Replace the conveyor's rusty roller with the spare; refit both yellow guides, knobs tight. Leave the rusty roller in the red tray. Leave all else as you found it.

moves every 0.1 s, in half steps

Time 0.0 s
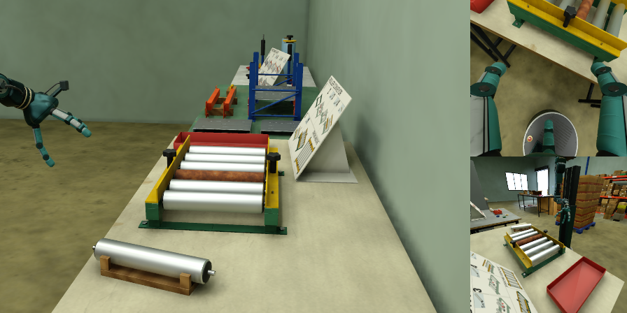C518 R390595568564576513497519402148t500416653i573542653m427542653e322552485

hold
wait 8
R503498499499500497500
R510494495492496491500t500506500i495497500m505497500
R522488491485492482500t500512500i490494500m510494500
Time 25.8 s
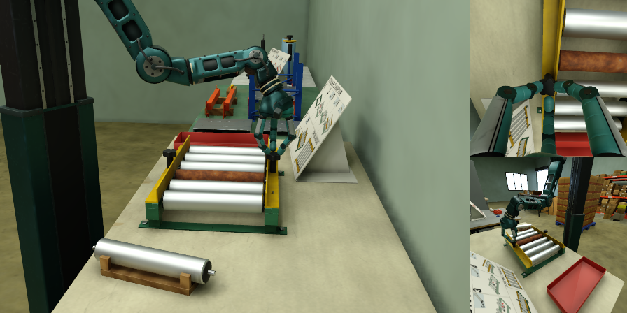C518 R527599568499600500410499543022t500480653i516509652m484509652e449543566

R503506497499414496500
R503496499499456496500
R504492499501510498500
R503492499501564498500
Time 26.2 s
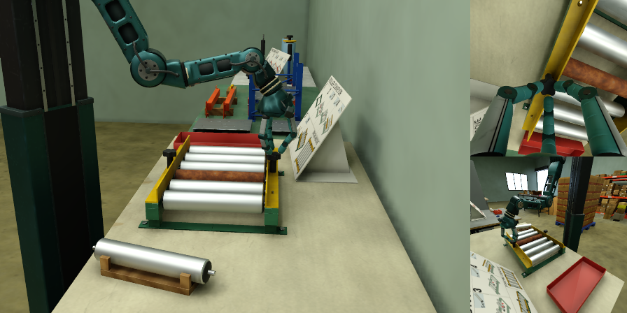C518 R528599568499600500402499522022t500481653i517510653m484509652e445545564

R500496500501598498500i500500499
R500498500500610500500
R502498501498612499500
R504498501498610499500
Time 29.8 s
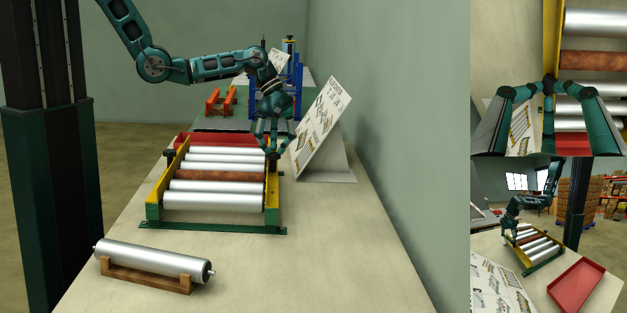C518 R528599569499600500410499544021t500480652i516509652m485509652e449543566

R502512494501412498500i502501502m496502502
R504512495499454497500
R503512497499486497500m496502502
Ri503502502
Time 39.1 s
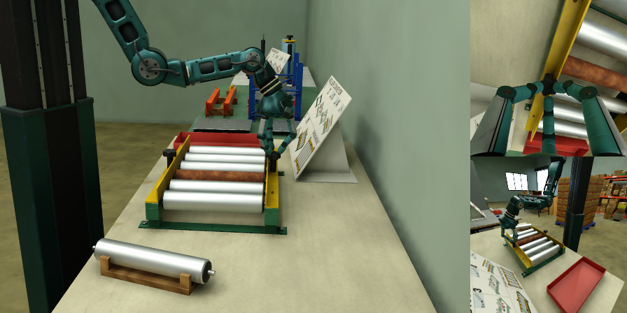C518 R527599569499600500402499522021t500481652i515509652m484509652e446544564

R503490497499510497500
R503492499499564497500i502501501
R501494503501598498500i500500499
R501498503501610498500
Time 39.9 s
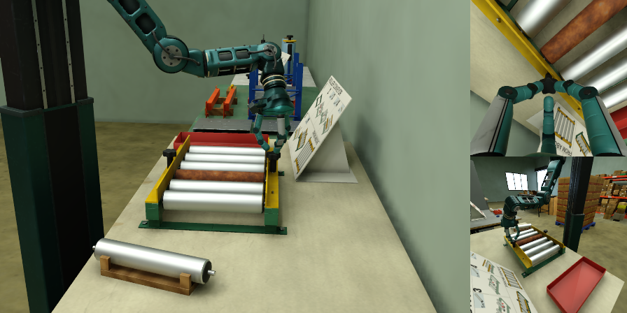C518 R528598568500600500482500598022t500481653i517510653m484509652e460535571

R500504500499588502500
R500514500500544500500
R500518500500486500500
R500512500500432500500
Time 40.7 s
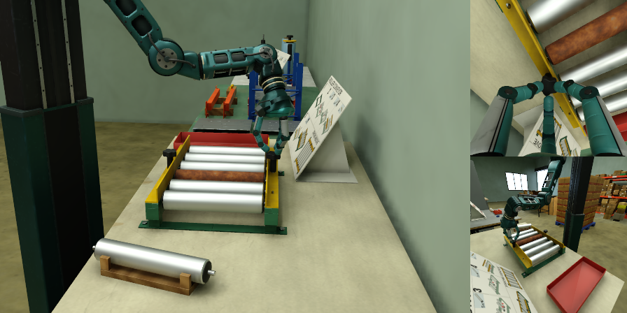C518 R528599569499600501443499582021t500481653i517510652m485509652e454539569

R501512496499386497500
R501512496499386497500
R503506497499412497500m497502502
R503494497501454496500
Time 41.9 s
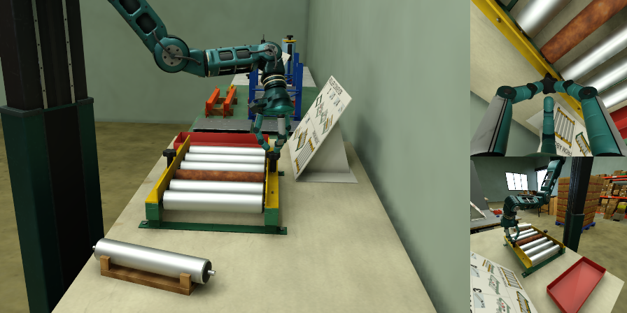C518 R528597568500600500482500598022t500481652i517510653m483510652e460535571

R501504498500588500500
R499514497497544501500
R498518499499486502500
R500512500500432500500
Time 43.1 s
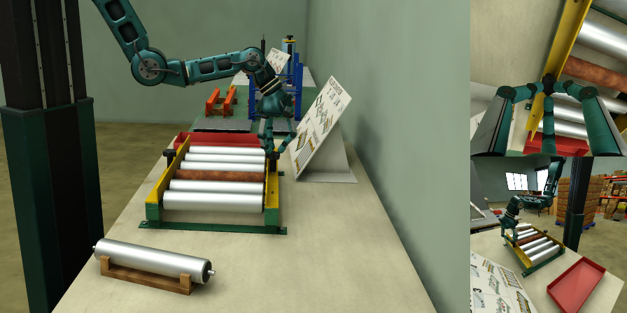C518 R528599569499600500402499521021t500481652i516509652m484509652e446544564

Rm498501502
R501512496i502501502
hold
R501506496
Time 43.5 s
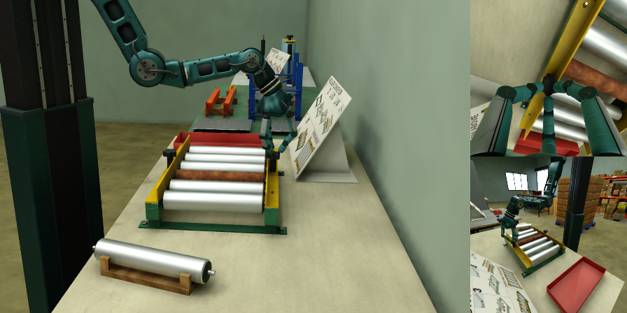C518 R528598569500600500401500516021t500481652i516509652m484509652e445545564

R501496496500498500500
R501492496500522500500i503502501
R501492498500566500500i502501500
R499494502498598499500i500500499m500500499
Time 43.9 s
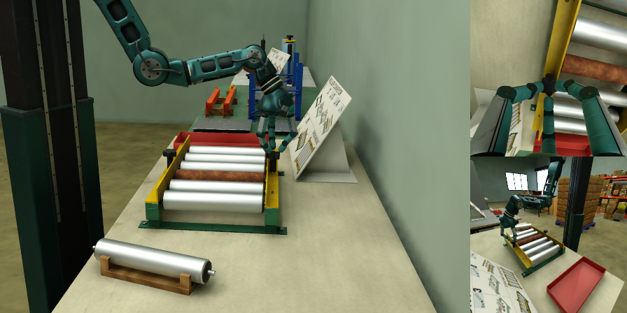C518 R528597568499600501411499545024t500481652i518511653m482510654e447544565

R499498502498610499500i499499499m501500499
R501498503498612499500
R504498501498610499500
R504500499498610499500
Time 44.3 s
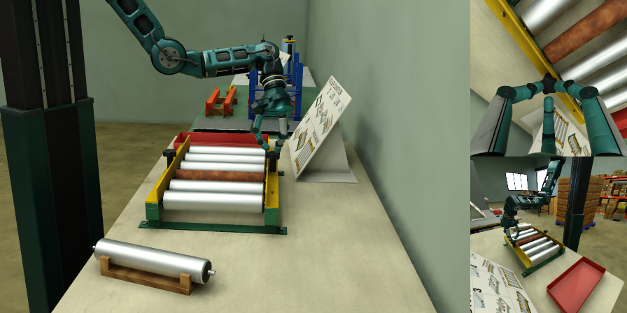C518 R528597568500600500472500596023t500481652i517510653m483510653e457538570

R503500499500610500500
R500504500500586500500
R498514499499544502500
R498518499499488502500
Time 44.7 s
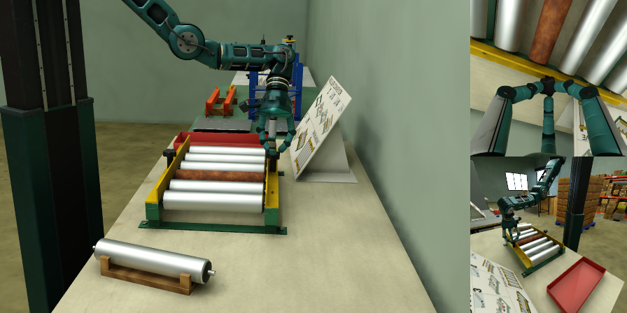C518 R528599568500600500520500598023t500481652i518510652m483510652e468528572

R500510500500432500500
R498510499500400500500
R498510499500388500500t500500501i499499500
R498510499500386500500
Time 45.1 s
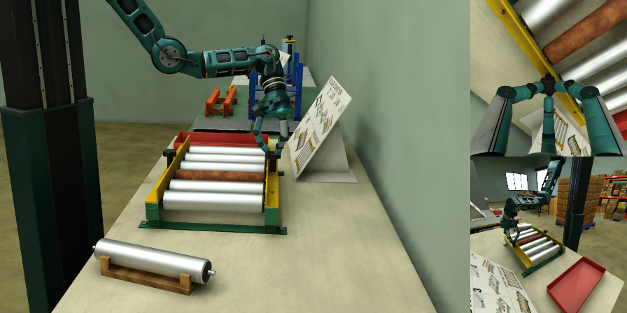C518 R528599569500600500452499588023t500481652i518510652m483510652e457537570

R499510497500386500500i498499500
R499510497500386500500
R499510497500386500500
R501504498499410497500t500499501i498499500
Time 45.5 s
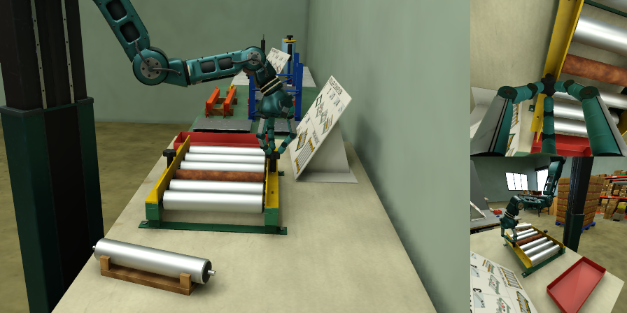C518 R528599569499600500404499527023t500482652i517510653m483510652e447544565

R501492496501454498500
R501488496501510498500i498499500
R503490499501564498500t500499500m501499500
R499496502500598500500t500500499i501500500
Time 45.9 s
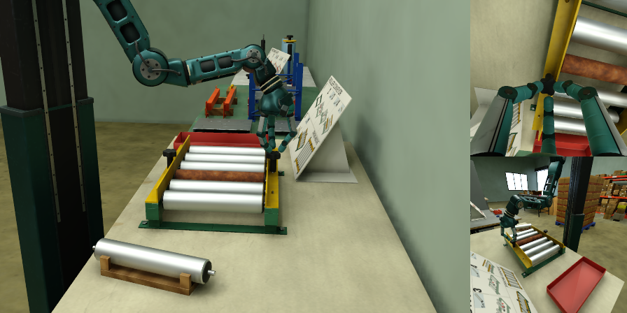C518 R528597568500600500411499545022t500480653i516509653m483510653e446544565

R499498502498610499500
R502498501498612499500
R504500501498612499500
R504500501500612500500
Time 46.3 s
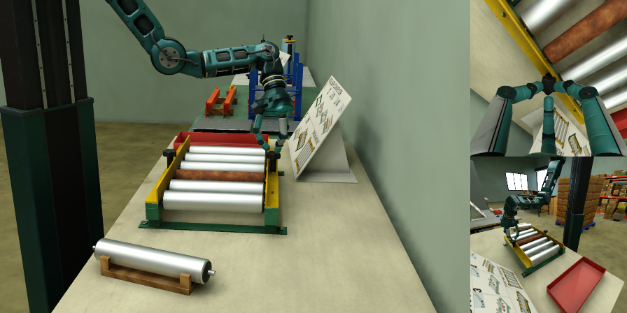C518 R528597568500600500473500596022t500481652i517510653m483510653e457538570

R502500501500610500500
R501504498499586502500
R499514497499544502500
R498516499500488500500
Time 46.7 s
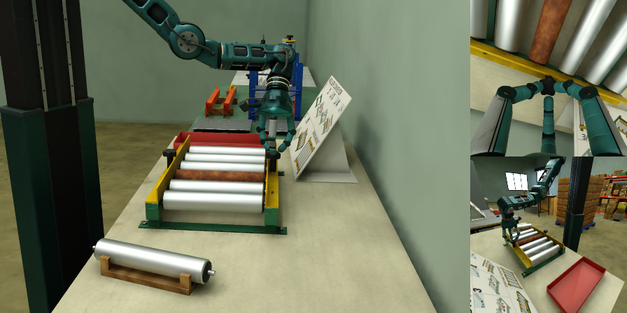C518 R528599568500600500520500598022t500481652i516509652m483510653e468528572

R500512500500432500500
R498512499500398500500
R499510497500388500500t500501500
R501510498500386500500
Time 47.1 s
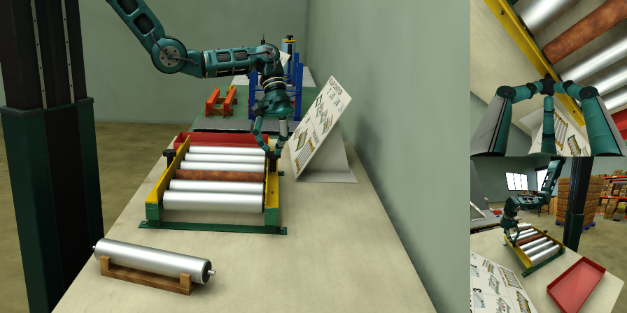C518 R528599569499600501452499588022t500480652i516509651m483510653e457537570

R501510498499386497500i502501502
R499510497501386498500t500501500
R501512498501386498500
R503504497501410498500
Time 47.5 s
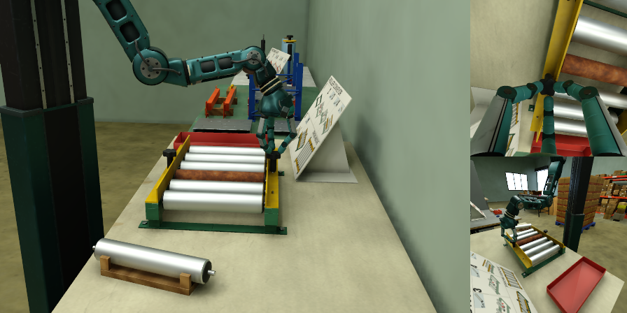C518 R527599569499600500404499527022t500480653i516509652m483510653e447544565

R503494497501454496500t500501500i502501502
R503490497501510498500
R501492498499564497500
R499494502499598497500i500500499
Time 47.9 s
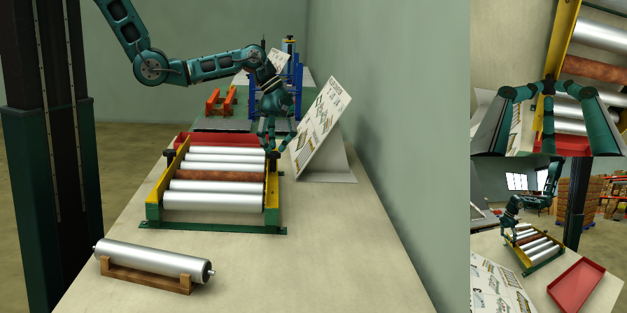C518 R528597568499600500411500545022t500481653i518510653m483510653e446544565

R499498502499610497500t500499500
R502498501500612500500i499500499
R504500501500612500500
R504500501500612500500
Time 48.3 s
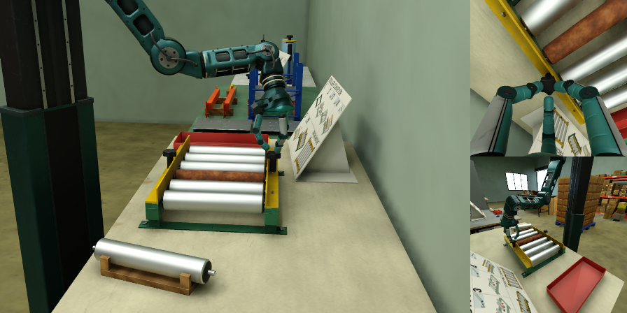C518 R528597568500600500473500596023t500480653i517510652m483510653e457538570

R502498501499610502500
R501504498499586502500
R499514497497544501500
R498518499500488500500
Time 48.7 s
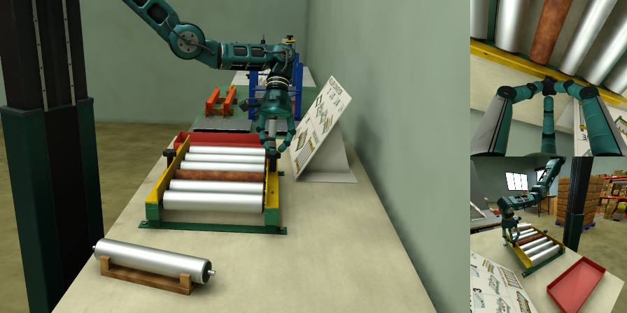C518 R528599568500600500520500598022t500480653i517510652m483510653e468528572

R500512500500432500500
R500510500500398500500
R501510498500388500500i501501502
R501510498500386500500t500501500
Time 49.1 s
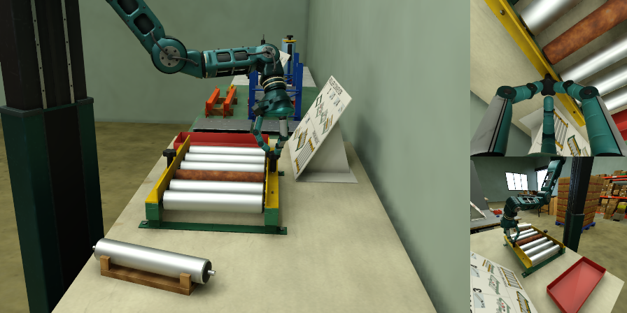C518 R528599569499600500453499588022t500480652i516509651m483510653e457537570

R501510498501386498500
R501510498501386498500
R501512496501386498500i502501502
R503510497501410496500
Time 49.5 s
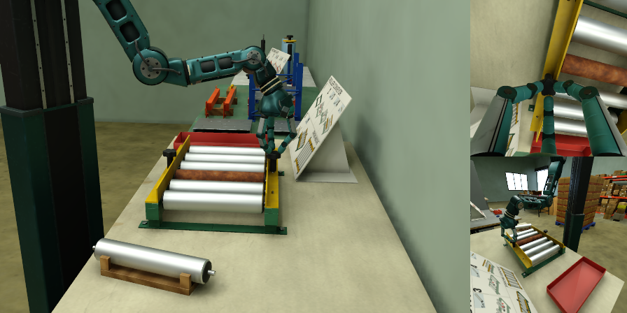C518 R527598568499600500404499527022t500481652i516509652m483510653e447544565

R503510497501456496500
R503510497501486498500i502501503
hold
Ri503502503
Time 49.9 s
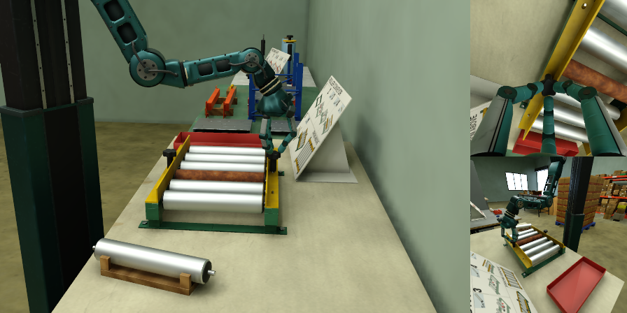C518 R527598568499600500401499516021t500481652i515509652m483510653e445545563

hold
R503506499t500495500i509505503m496502500
R503498499t500489500i515509502m491505499
R503494499501524498500t500489500i518510502m491505500
R501494498500566500500i516509501m493504500
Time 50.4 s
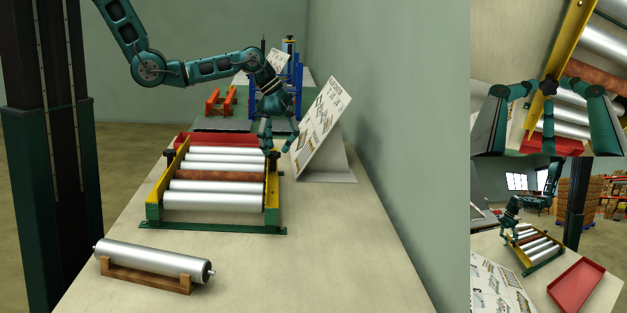C518 R528598568499600500404499529045t500470653i529517654m476514653e445545564

R500494500498596499500i502501499
R499496502498608499500i496498498
R501498503499610497500
R504500501498610499500i497498499
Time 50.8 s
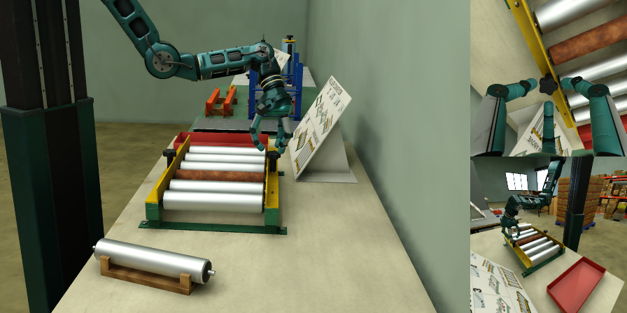C518 R527597568500600500452500588046t500469653i528516652m473515653e453540569

R504508499498586499500
R503520499500542500500
R498526499500512500500
R498520499
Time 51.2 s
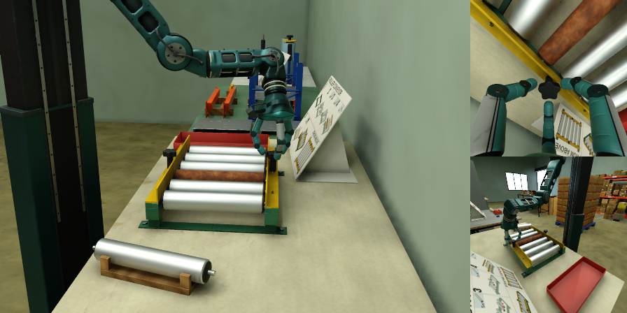C518 R528601568500600500480500598046t500469653i527516652m473515653e460535571

R499510502
hold
R502502501
hold
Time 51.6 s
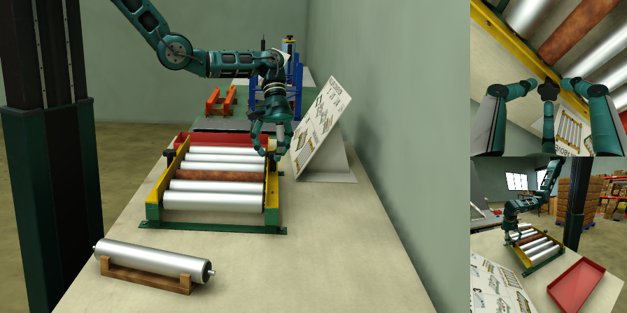C518 R528602568500600500480500598046t500469653i527516652m473515653e461535571

hold
Rt500505500i496498500m505497500
hold
Rt500505500i496498500m505497500
Rt500505500i496498500m505497500
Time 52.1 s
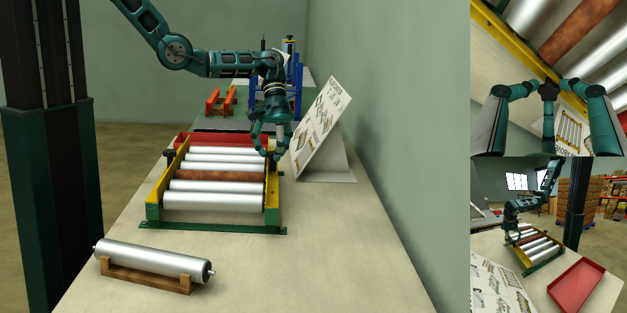C518 R528602568500600500480500598037t500473653i524514652m478513653e461535571

Rt500500499i499500500m505497500
Rm505497500
Rt500505498i495497498m504498498
Rt500511497i488493495m510494495
Rt500514496i485491494m513492493
Rm513492493
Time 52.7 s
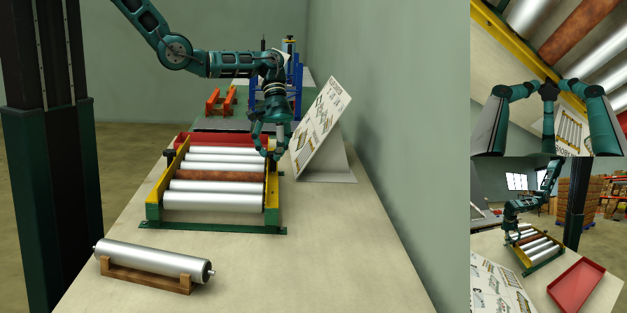C518 R528602568500600500480500598032t500475652i523513652m481511653e461535571

R500500500500476500500
R499500502500432500500
R499500502502402501500i485491493m514492492
R498500499502390501500i485491493
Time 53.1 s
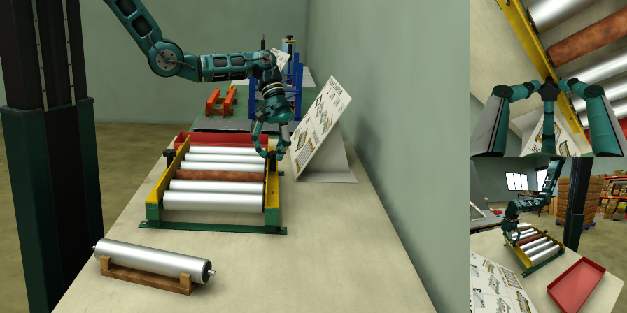C518 R528602568500600500442500582032t500475652i523513652m481511652e453540569

R498500499500390500500t500514494i483490492m516491491
R498500499501394498500t500515494i482489491m518490490
R500498500501416498500t500516493i481488490m519489489
R501494498501456498500
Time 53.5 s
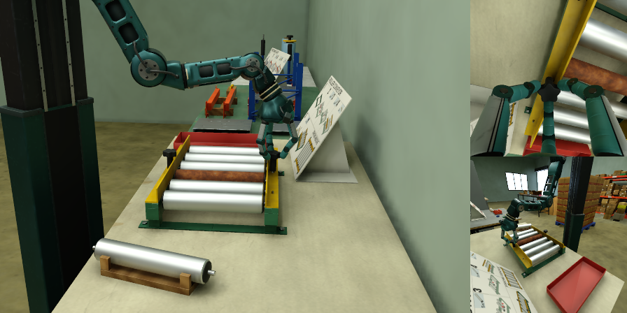C518 R528602568500600499402500521032t500476652i523513652m481511652e445545564

R501492498500486500500m519489490
R500496500502498501500t500514494i484490492m516490491
Rt500511496i487492494m513492494
Ri487492494
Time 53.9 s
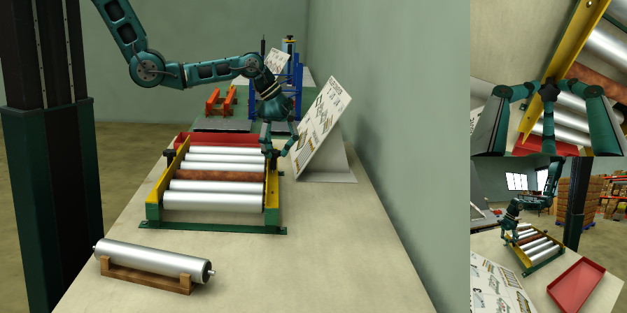C518 R528601568500600500401500515032t500476652i523513652m481511652e445545563

Ri487491494
R498492499
R498478499
R497464495500502500500
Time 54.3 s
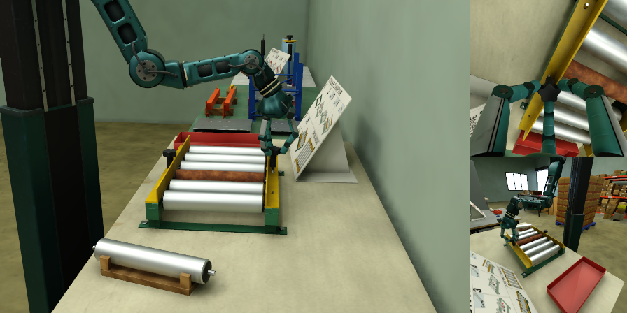C518 R528598568500600500401500515032t500476652i523513652m481511652e445545563

R496458486500508500500
R488462466500518500500
R476472439500530500500
R469482418500542500500
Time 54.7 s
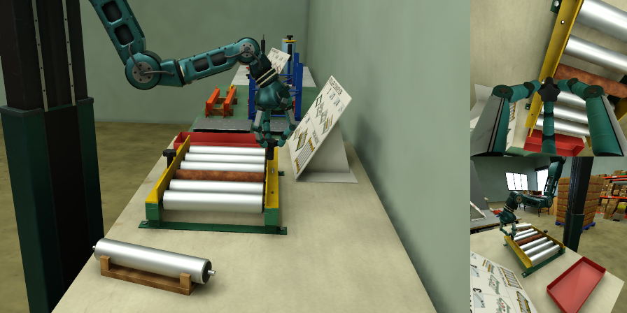C518 R524591559501600500405501532032t500476652i523513652m481511652e443546561

R464488406500548500500t500512495i486491493m515491492
R463494403499550502500t500514494i484490492m516490491
R464500401497550501500t500515494i482489491m518489490
R463508403497550501500t500516494i481488491m519489490
